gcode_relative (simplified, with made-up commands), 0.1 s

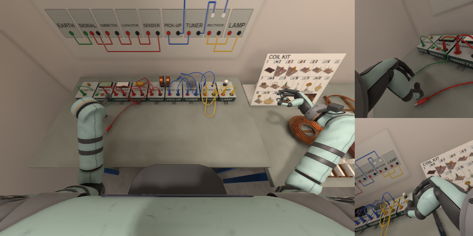R 429 -411 196, 40 85 -34, 91 -42 0, 11, tips 15 23 91, 14 56 91, 5 36 62. L 400 365 99, 28 -3 -96, -26 -96 -4, 11, tips 14 -23 91, 14 -57 92, 5 -36 63. Base. Head 0 55. Camera 104 -1 578, 50 0 -86, 0 -100 0

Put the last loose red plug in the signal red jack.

T1 G91 G1 X0.0 Y0.0 Z0.0 A0.0 B0.0 C0.0 S11.1
T2 G91 G1 X-5.2 Y-0.3 Z-7.0 A0.4 B3.4 C-1.0 S11.5
